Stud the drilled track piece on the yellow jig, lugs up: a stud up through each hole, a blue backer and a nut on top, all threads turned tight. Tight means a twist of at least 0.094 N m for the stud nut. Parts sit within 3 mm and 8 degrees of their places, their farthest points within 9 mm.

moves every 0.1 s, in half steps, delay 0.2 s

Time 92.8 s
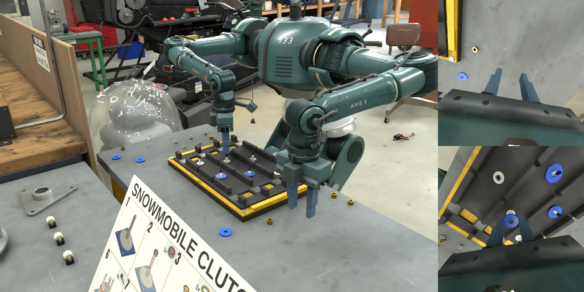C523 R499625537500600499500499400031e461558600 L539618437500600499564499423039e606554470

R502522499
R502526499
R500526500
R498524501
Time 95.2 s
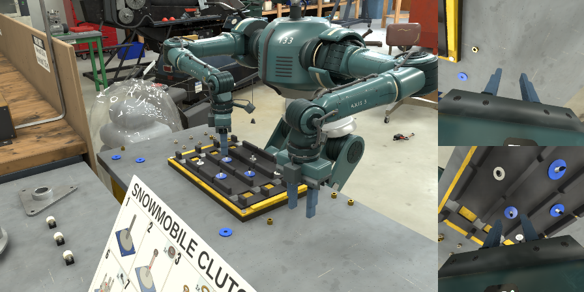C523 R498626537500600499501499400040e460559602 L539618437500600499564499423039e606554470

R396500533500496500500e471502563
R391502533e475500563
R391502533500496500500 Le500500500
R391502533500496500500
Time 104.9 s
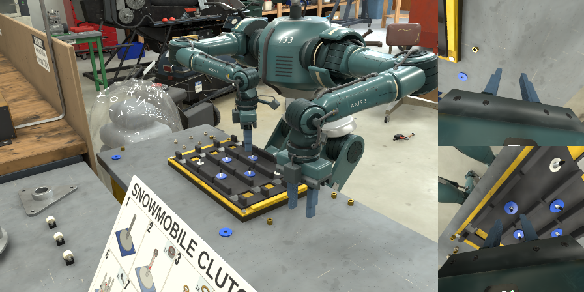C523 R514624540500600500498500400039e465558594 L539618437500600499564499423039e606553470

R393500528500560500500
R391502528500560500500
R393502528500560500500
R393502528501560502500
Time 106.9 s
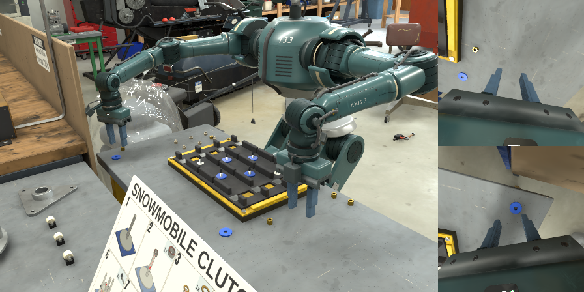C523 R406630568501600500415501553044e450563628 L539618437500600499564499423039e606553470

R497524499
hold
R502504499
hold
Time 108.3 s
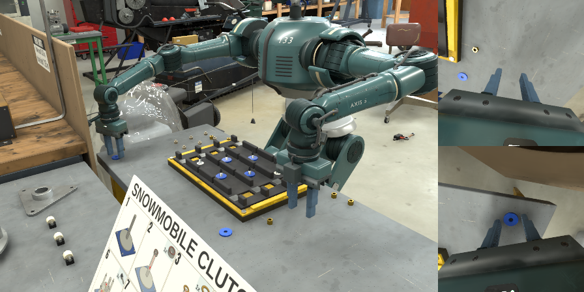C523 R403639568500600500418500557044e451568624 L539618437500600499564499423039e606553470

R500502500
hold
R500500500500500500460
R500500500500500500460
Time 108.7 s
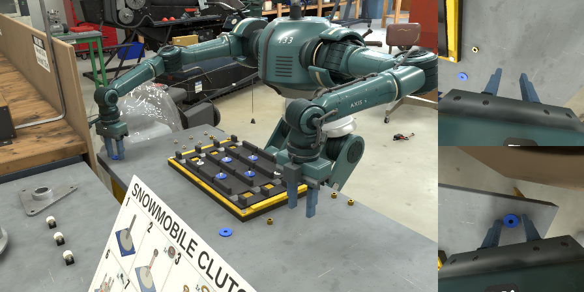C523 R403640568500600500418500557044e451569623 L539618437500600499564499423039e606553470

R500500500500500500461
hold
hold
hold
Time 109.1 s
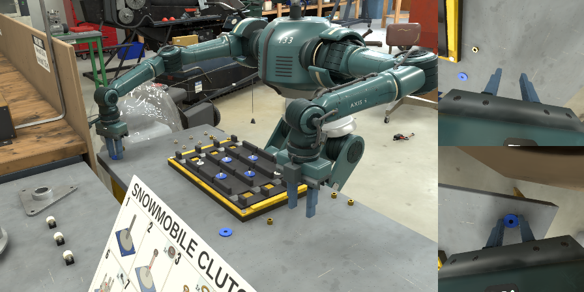C523 R403640568500600500418500557030e451569623 L539618437500600499564499423039e606553470

R504492498
R511480495498500501500
R530456488
R550438480
R572430469e494454521 Le500500500
R584438463e497456508
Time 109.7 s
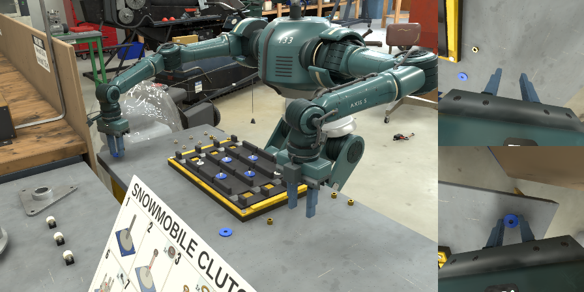C523 R406636566499600499418500557030e450566626 L539618437500600499564499423039e606553470

R591460462e499468498
R592482460
R592496460
R592500460
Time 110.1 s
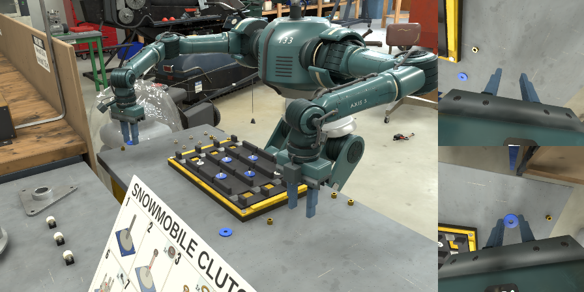C523 R423624559499600499418500557030e450558629 L539618437500600499564499423039e606553470

R592500460
R592500460
R590500461e510492462
R593500462e513488458
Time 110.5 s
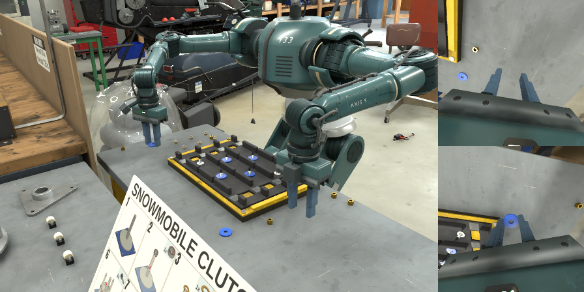C523 R442623551499600499418500557030e451557625 L539618437500600499564499423039e606553470

R592500460
R590500461
R583498464499500498500
R572498469
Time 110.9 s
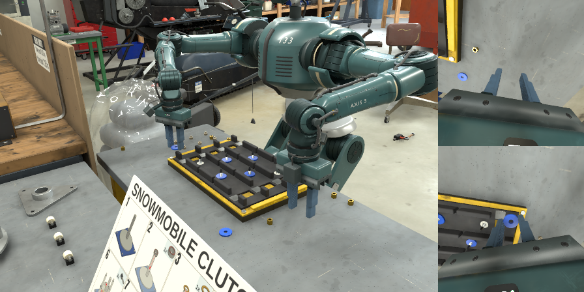C523 R462623542499600499418500557030e453555616 L539618437500600499564499423039e606553470

R549500478
R529502486
R513504494
R504506498
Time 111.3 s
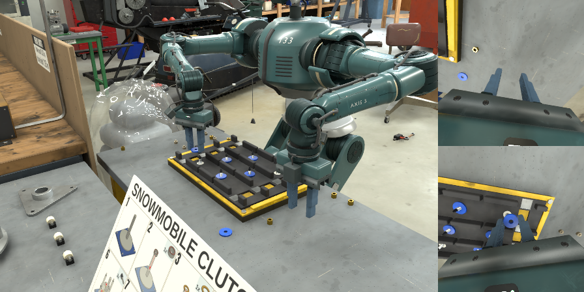C523 R477623536500600499418500557030e457556608 L539618437500600499564499423039e606553470

R500506500
R500506500
hold
hold
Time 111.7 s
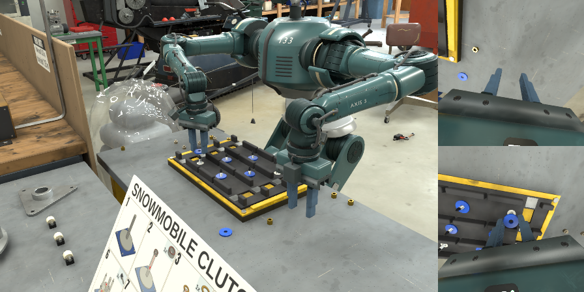C523 R478624535500600499418501557030e457557607 L539618437500600499564499423039e606553470

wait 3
R499504503
R499508503
R501516502
R502522499
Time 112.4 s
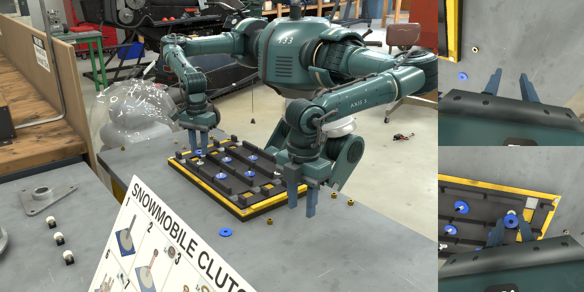C523 R478625535500600499418501557030e457557607 L539618437500600499564499423039e606553470

R500526500e503508492
R500528500
R500526500500500500500
R500522500
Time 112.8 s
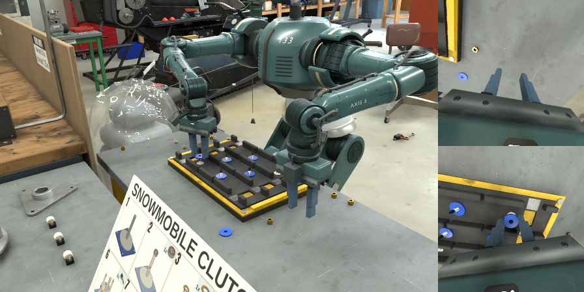C523 R478629535500600499418500557030e457559606 L539618437500600499564499423039e606553470

R499512498
R500506500
hold
hold
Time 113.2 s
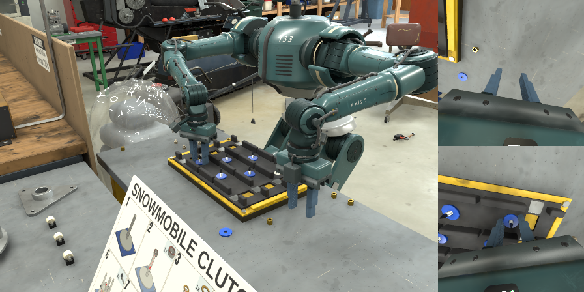C523 R478633535500600499418500557030e458561605 L539618437500600499564499423039e606552470

R500502500500500500510
R500502500500500500509
R500502500
hold
hold
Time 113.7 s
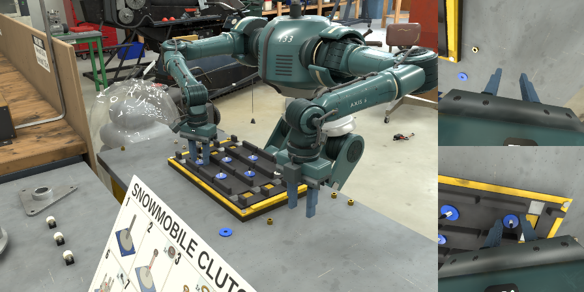C523 R478633535500600499418500557037e458561605 L539618437500600499564499423039e606552470

hold
R500492500
R500480500
R500460500
R500446500
R500454500
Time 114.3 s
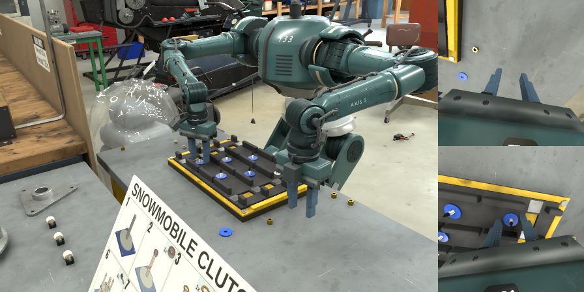C523 R478632535500600499418500557039e458560606 L539618437500600499564499423039e606552470

R500470500502500499500
hold
R500496500
hold
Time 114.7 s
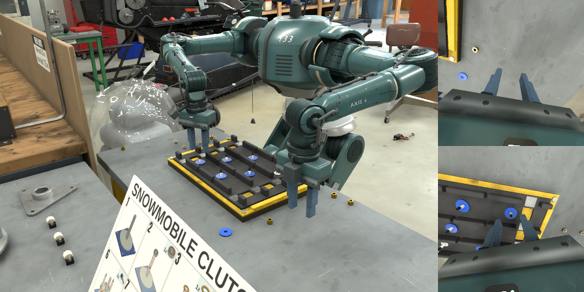C523 R478622535500600500418500557039e457556607 L539618437500600499564499423039e606552470

R500500500
B499499500
B493495500
B484487500
B476481500
B476481500
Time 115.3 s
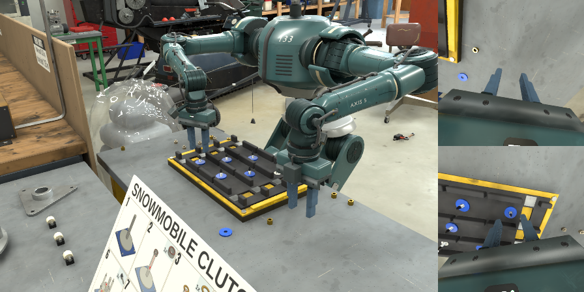C523 R479622536500600500418500557039e458556607 L539618438500600499564499423039e606552471

B483487500
hold
hold
hold
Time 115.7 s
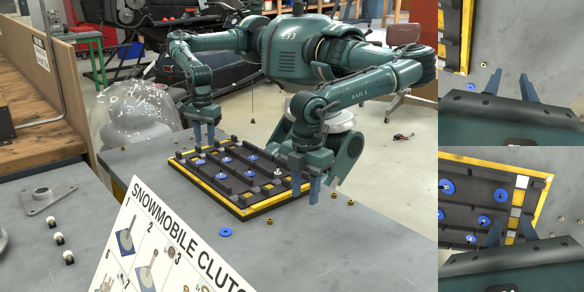C523 R483622547500600500418500557039e461556618 L543618449500600499564499423039e610552482

hold
hold
hold
R495490504500498500500 L494504501500500500505
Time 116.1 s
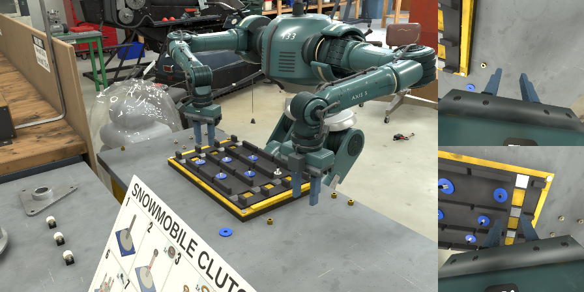C523 R483622547500600500418500557039e461556618 L543618449500600499564499423039e610552482

R486480511500494500500 L481508502
R465480528500484500500 L456518501
R444486545500476500500 L432526502
R428494557500470500500 L411532505
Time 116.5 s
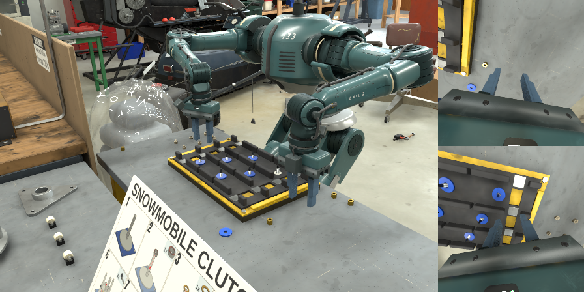C523 R481620549500600500416500554039e461555620 L541619449500600499564499423044e609552481

R422498563500466500500 L402532505
R419502566500464500500e480494574 L398532505
R417500567500464500500e485496570 L397532503
R417500567500462500500e489500570 L400532504501500502500e390516516
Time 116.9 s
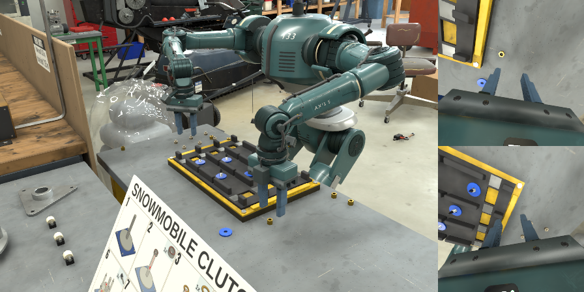C523 R465618561500600499406500534039e456555633 L522626450500600499564499423044e591552480

R416500565500462500500 L407532505
R418500564501464502500 L428526504
R419500566501464502500 L452522501
R419500566500464500500 L475520499
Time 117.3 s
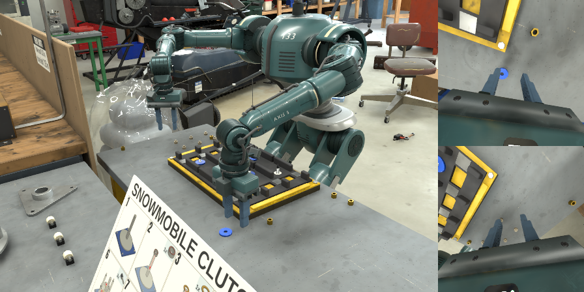C523 R450618573500600499401500511039e453554648 L503632451500600500564500423044e568556483

R419500566500464500500 L491520500
R425502561501466502500e503498538 L499516498
R436500551501470502500 L501508497
R456500533500480500500
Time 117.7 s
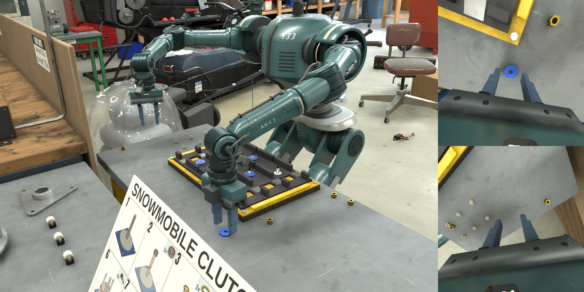C523 R433618587500600499401500485039e453556660 L497636451500600500564500423044e560561486

R476500519500490500500
R492500506
hold
hold
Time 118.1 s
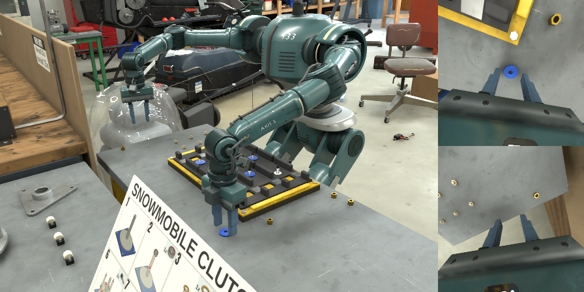C523 R423619596500600499405500469039e454556664 L497638451500600500564500423044e560561486

hold
hold
hold
R501500497
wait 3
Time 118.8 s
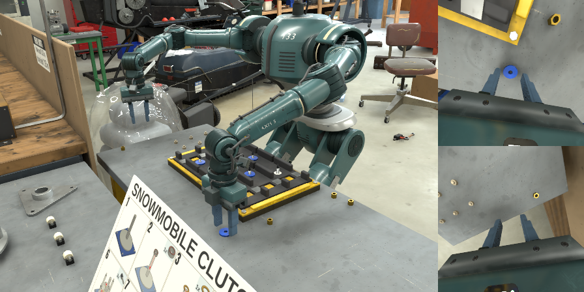C523 R423618595500600499405500469039e454556664 L497637451500600500564500423044e560561486

hold
L501502502
L499506503
L499508503499500498500
L499510503
L500512500
L500510500
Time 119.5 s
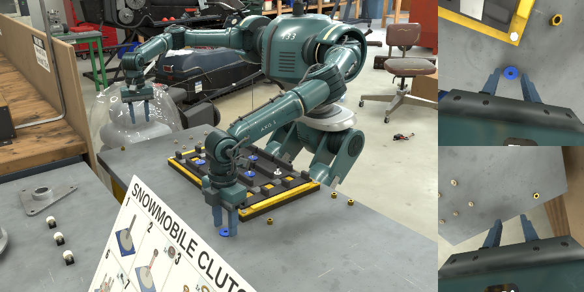C523 R423618595500600499405500469039e454556664 L497638451500600500564500423044e560562486

hold
hold
L500500500500500500460
L500500500500500500460
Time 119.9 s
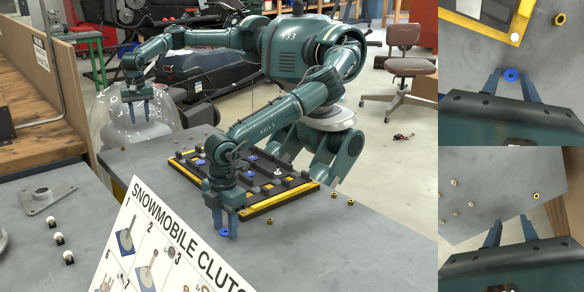C523 R423618595500600499405500469039e454556664 L497640452500600499564499423044e559563486

L500500500500500500462
hold
hold
hold
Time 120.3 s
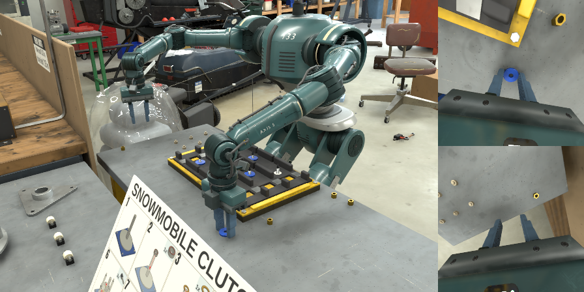C523 R423618595500600499405500469039e454556664 L497640452500600499564499423030e559563486

L501494502501500502500
L504484509
L516462523
L526442541
L539432557e571440481
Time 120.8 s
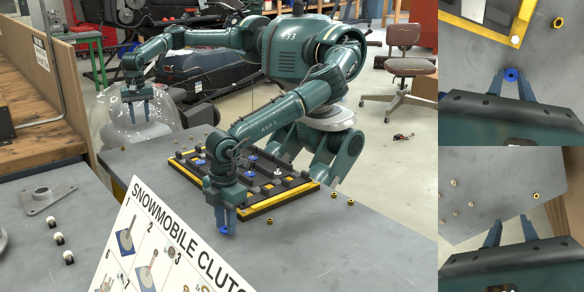C523 R423619595500600499405500469039e454556664 L497638453499600500564500423030e561561486

L546436571
L552456579
L552476579
L552492579
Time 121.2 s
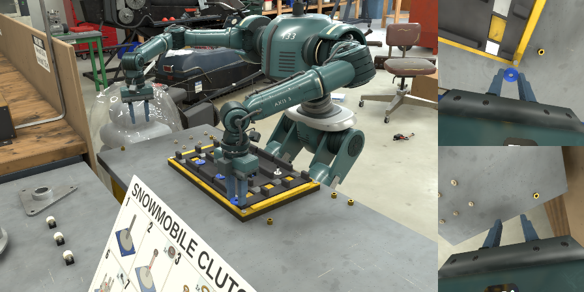C523 R423618595500600499405500469039e454556664 L505625466499600499564500423030e575550482

L552498579
L552500579e548494499
L550500580e540494500
L550500580e540498500
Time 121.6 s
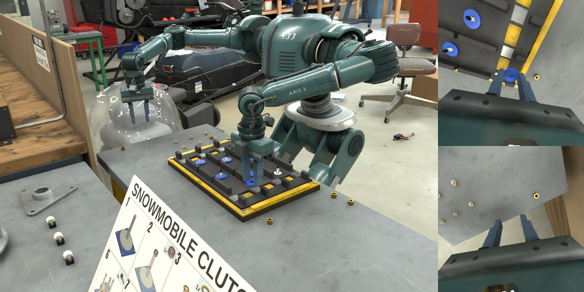C523 R423619595500600499405500469039e454556664 L516623482499600499564500423030e588548480

L552502579e534502501
L551502577
L548500575
L543500566
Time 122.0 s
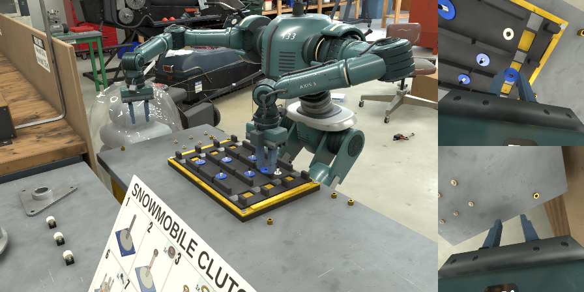C523 R423618595500600499405500469039e454556664 L527623499499600499564500423030e596548480

L534500552
L520500532
L511502517
hold
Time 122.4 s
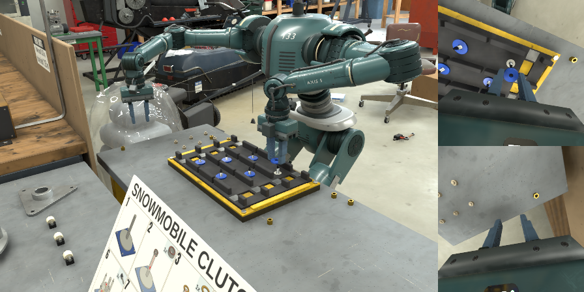C523 R423618595500600499405500469039e454556664 L535623512499600499564500423030e601549480

L501504502
hold
L500502500
hold
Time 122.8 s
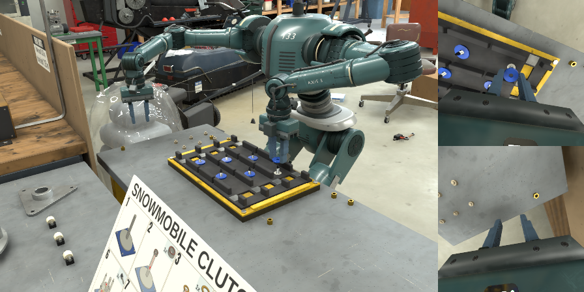C523 R423618595500600499405500469039e454556664 L536624513500600499564500423030e601549480

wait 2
L499500498
L499502498
L499506498
L499510498
L499516498
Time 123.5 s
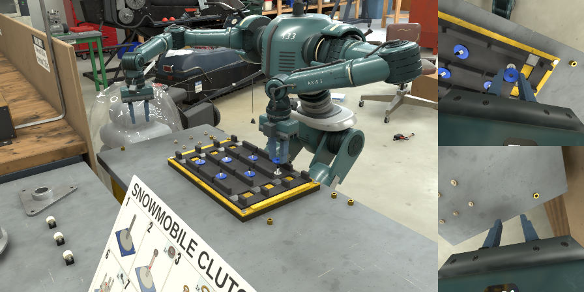C523 R423618595500600499405500469039e454556664 L536624513500600499564500423030e601549480

L500522500
L500526500
L502526499e499518498
L500526500
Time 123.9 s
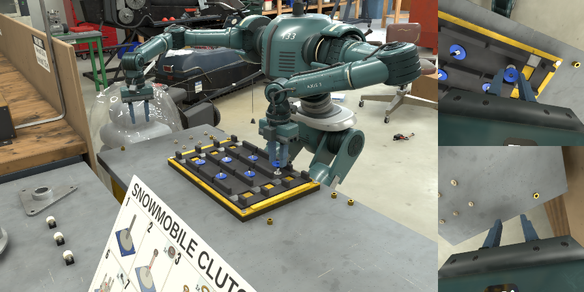C523 R423618595500600499405500469039e454556664 L536627512500600499564500423030e600550480

L500522500
L500514500
hold
L500502500
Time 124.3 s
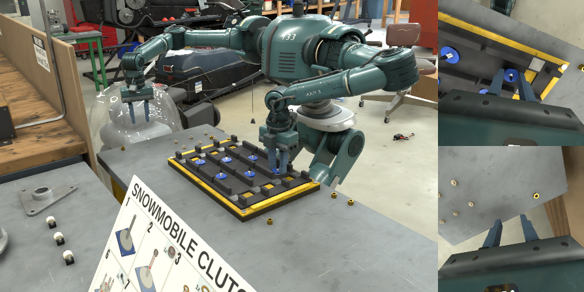C523 R423618595500600499405500469039e454556664 L536633512500600499564500423030e599553480

hold
hold
L500502500500500500510
L500502500500500500509
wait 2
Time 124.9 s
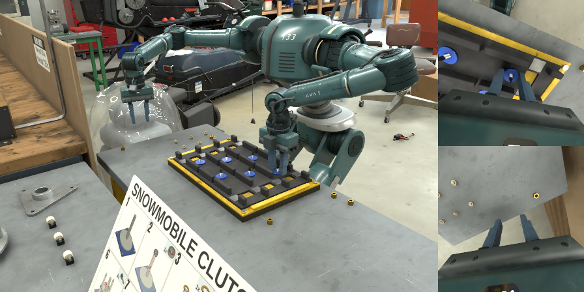C523 R423618595500600499405500469039e454556664 L536634512500600499564500423030e599554480

hold
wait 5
L500488500
L499472498
L499456494500498500500
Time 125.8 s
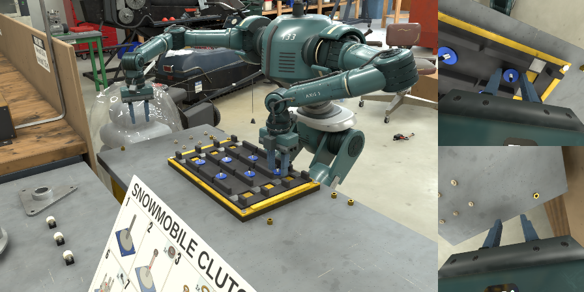C523 R423618595500600499405500469039e454556664 L536634512500600499564500423039e599554480

L496450482500494500500
L489466454500486500500
L484486426500478500483
L478498404500472500500e512496501
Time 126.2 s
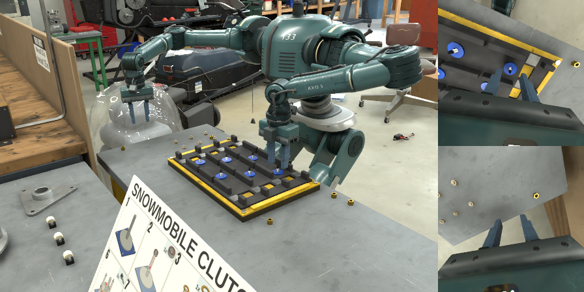C523 R423618595500600499405500469039e454556664 L536626511499600499566500424039e602552480

L477500393500466500500
L474500388498464501500
L476500387500466500500
L474502388500466500500
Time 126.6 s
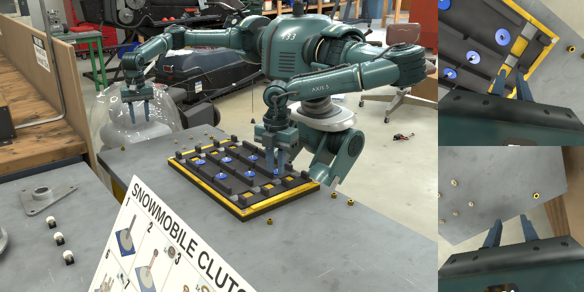C523 R423618595500600499405500469039e454556664 L532624492499600500579500439022e604551481

L474506392498468501500
L480526409498472501500
L485548434498478501500e462510496
L491554462e470512497
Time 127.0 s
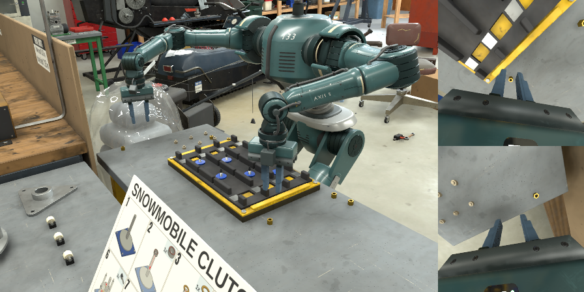C523 R423619595500600499405500469039e454556664 L526624469499600500592501461022e599552480

L495546485497496499500e479510499
L499530498
L500514500500500500500
R500498500500498500500
